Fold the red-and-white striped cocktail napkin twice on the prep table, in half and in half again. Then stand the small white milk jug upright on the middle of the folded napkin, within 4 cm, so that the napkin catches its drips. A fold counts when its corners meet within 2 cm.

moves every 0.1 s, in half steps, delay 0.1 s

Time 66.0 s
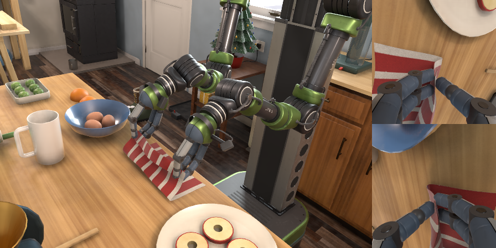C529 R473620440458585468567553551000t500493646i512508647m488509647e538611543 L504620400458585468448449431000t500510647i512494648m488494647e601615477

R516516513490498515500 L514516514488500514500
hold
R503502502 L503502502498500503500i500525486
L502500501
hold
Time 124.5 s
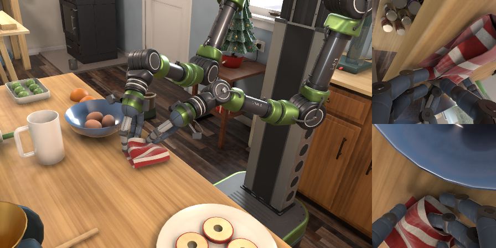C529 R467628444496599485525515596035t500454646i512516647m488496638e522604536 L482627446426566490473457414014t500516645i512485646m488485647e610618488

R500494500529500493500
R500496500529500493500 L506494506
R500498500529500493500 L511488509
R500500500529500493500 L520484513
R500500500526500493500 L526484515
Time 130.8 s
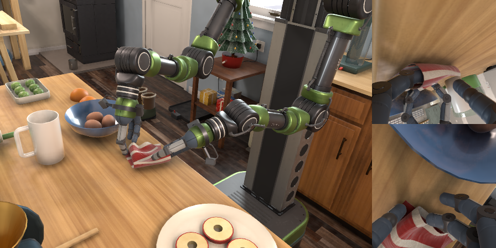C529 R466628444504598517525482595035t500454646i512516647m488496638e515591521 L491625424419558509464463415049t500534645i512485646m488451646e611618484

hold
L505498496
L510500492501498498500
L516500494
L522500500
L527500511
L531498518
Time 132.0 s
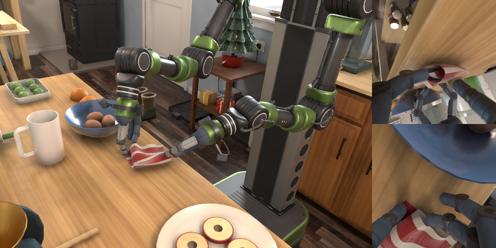C529 R466628444504598517525482595035t500454646i512516647m488496638e515591521 L499624429420560507465463414049t500534645i512485646m488451646e619618489

L503476560489490491500
L502484540
L502490523
hold
L501498503498500499500
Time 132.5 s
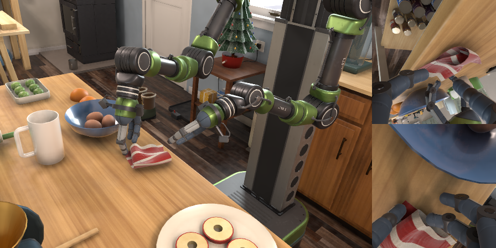C529 R466628444504598517525482595035t500454646i512516647m488496638e515591521 L500621439424565498468460414049t500534645i512485646m488451646e622619491

hold
hold
hold
Rm500519508
hold
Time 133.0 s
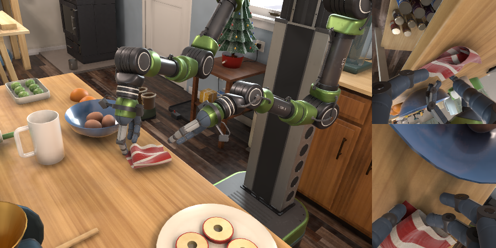C529 R466628444504598517525482595036t500454646i512516647m488497638e515591521 L500621439424565498467459415049t500534645i512485646m488451646e622619491

Rm500517507
hold
hold
hold
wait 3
R501494503493500503500 L516494487
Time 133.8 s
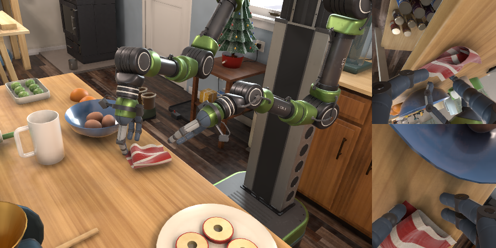C529 R466628444504598517525482595045t500454646i512516647m488516646e515591521 L500621439424565498467459415049t500534645i512485646m488451646e622619491

R499486502485500504500 L533490469
R500480500478494514500 L553486449
R499478497476488522500 L568482437
R503482495477482530500 L577478429
R503486492477478535500 L576478426
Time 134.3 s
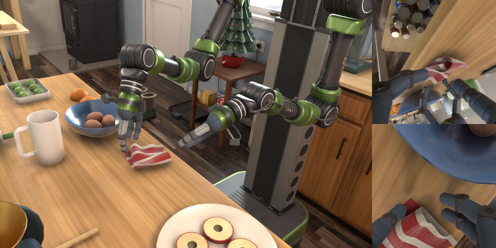C529 R466625444496600506522495597045t500454646i512516647m488516646e517595525 L508619431424565498467459415049t500534645i512485646m488451646e624619493

R504492493480474537500 L565482435
R506496494480472537500 L551486450
R509500497481470535500 L533490469
R510502499481468535500
R512504501481468535500
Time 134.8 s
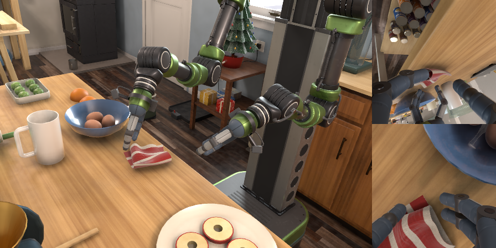C529 R466624442472595489503512599045t500454646i512516647m488516646e524603533 L519616420424565498467459415049t500534645i512485646m488451646e624618494

R512506501481468535500
R512506501482468534500
R510506499482468534500
R509506501482468534500
R509506501483470532500
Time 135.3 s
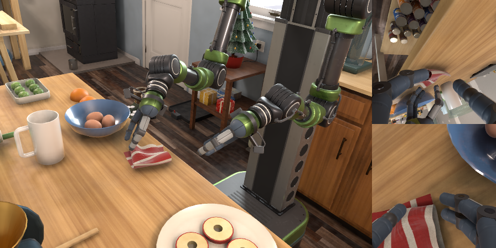C529 R468625441455584470477521595045t500454646i512516647m488516646e531610543 L520616420424565498467459415049t500534645i512485646m488451646e624618494

R508506503484474528500
R506504502488480521500
R503500502491488513500
hold
hold
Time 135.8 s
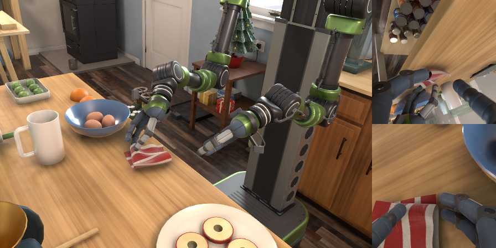C529 R469626441448573456459525588045t500454646i512516647m488516646e535613551 L520616420424565498467459415049t500534645i512485646m488451646e624618494

R502500501
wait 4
R502500501
hold
hold
hold
R503498495500498500500
R506500487
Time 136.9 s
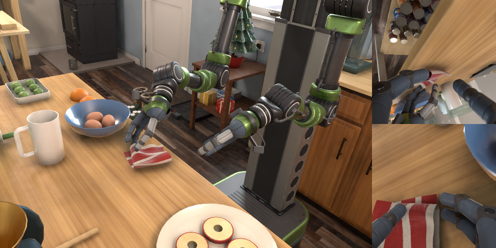C529 R469626440448573455459525588045t500454646i512516647m488516646e535614551 L520616420424565498467459415049t500534645i512485646m488451646e624618494

R509498479
R511498476
R510498478499500502500
R507500478498500506500
R501500484497500512500
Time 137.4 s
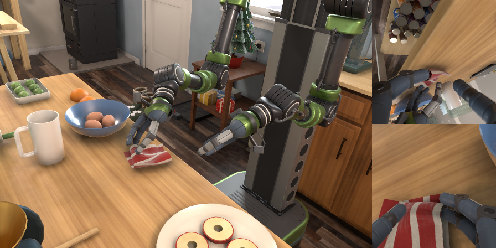C529 R471626436448572455458525587045t500454646i512516647m488516646e535613549 L520616420424565498467459415049t500534645i512485646m488451646e624618494

R496500488496498521500
R493500493495498526500
R492502494494500527500
R493500496494500523500
R495500497495500518500
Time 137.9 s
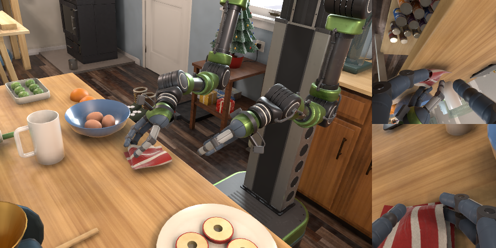C529 R469626434439563453454521587045t500454646i512516647m488516646e536613549 L520616420424565498467459415049t500534645i512485646m488451646e624618494

R496498499
hold
hold
hold
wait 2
R495498511499500497500
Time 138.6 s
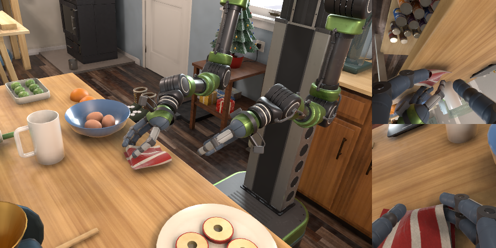C529 R468626433435558451453519586045t500454646i512516647m488516646e537614550 L520616420424565498467459415049t500534645i512485646m488451646e624618494

R489496519500502493500
R484490520502506487500
R482486512505510482500
R481480499508514477500
R479478491512518472500
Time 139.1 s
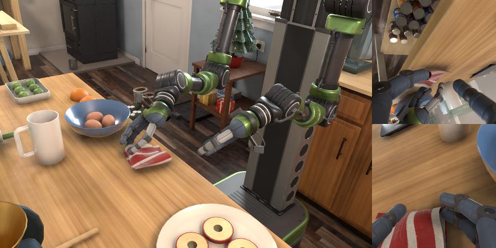C529 R466625436438564454457522588045t500454646i512516647m488516646e536613550 L520616420424565498467459415049t500534645i512485646m488451646e624618494

R480476487513520470500
R481476485512520467500
R488482482508510467500
R493488478503502463500
R500494476498494463500
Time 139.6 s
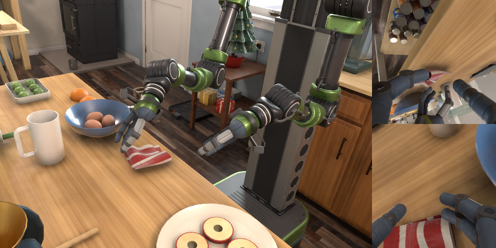C529 R463622433449579466472522593045t500454646i512516647m488516646e530608540 L520616420424565498467459415049t500534645i512485646m488451646e624618494

R502496475497490462500
R510498485496492466500
R515500496498494474500
R523502506499496483500
R523506513501498488500
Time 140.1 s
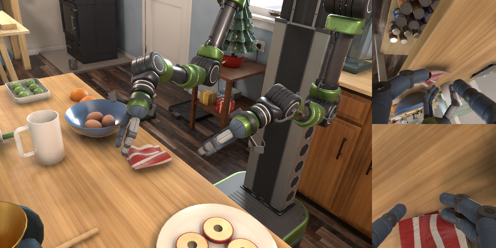C529 R464622429470588463474530592045t500454646i512516647m488516646e523604534 L520616420424565498467459415049t500534645i512485646m488451646e624618494

R523510516
R520512516
R519514515
R517512514
R516514513
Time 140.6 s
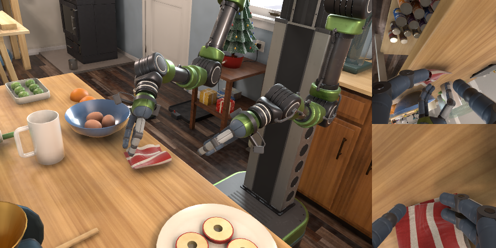C529 R469624431473589463474531592045t500454646i512516647m488516646e525605537 L520616420424565498467459415049t500534645i512485646m488451646e624618494

R513512509
R508510506
hold
hold
hold
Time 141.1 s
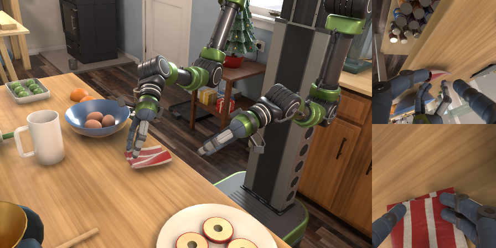C529 R470627433473589463474530592045t500454646i512516647m488516646e527607539 L520616420424565498467459415049t500534645i512485646m488451646e624618494

hold
L478496507
L455494513
R501498503 L429494520
L414494524
L408492525
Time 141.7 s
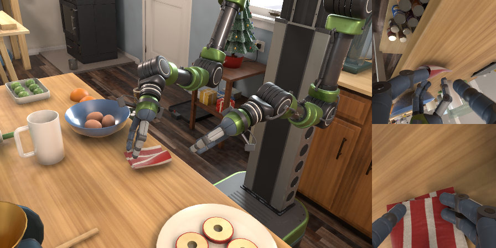C529 R470627433473589463474530592045t500454646i512516647m488516646e527607539 L513615421424565498467459415049t500534645i512485646m488451646e622619491

L408492525
L412496520
L418502515
L433512506
L451520498
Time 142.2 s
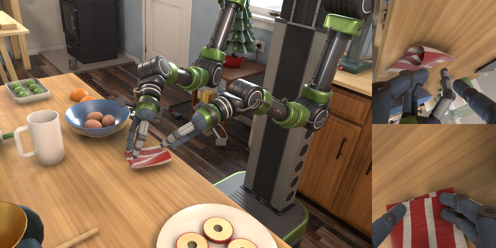C529 R470627433473589463474530592045t500454646i512516647m488516646e527607539 L495615425424565498467459415049t500534645i512485646m488451646e612618485

L471526493
L487526487
L500528486
L504526483
L506524484
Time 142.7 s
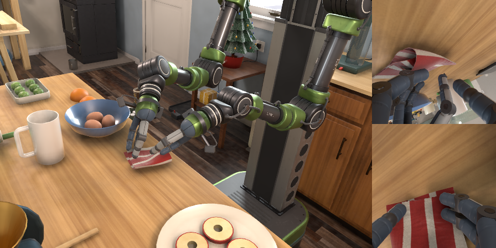C529 R470627433473589463474530592045t500454646i512516647m488516646e527607539 L490620423424565498467459415049t500534645i512485646m488451646e608617483

L504520486
L505518489
L505518489
hold
hold
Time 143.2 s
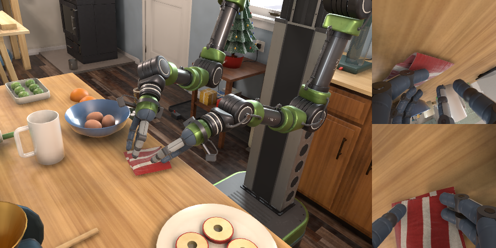C529 R470627433473589463474530592045t500454646i512516647m488516646e527607539 L491624420424565498467459415049t500534645i512485646m488451646e608617482

hold
L502500501
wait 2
R502482501 L502482501
R502466501 L502466501
R501448503 L504448501
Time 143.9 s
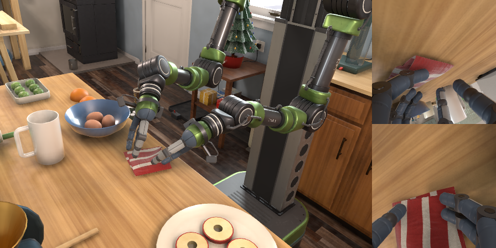C529 R470626433473589463474531592045t500454646i512516647m488516646e527607539 L491624419424565498467459415049t500534645i512485646m488451646e609617482

R499442502503500502500 L511442498
R494440501513498509500 L526444493
R488442499525498517500 L544450488
R486446500534498521500 L562456483
R486448500538500523500 L577462479
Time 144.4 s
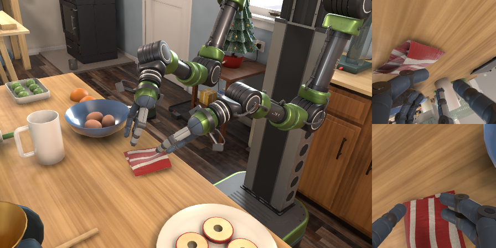C529 R469615433469590470472522593045t500454646i512516647m488516646e524604534 L495614418424565498467459415049t500534645i512485646m488451646e608617481

R487456501533500519500 L586464476
R492466502525500517500 L595462472
R493478503 L602462470504498501500
L612462466508496498500
L617466463517494497500
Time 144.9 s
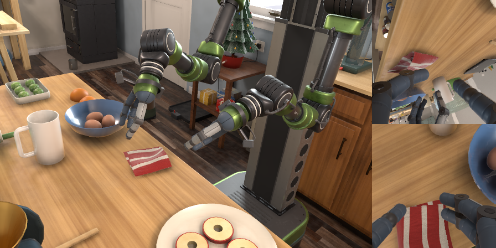C529 R466608433458590486471501596045t500454646i512516647m488516646e522598525 L513606412424565498468460414049t500534645i512485646m488451646e614618483

L620472460522492496500
R501498503 L619476459526490493500
L616476460526490493500
L597480466523490494500
L577484475518492495500
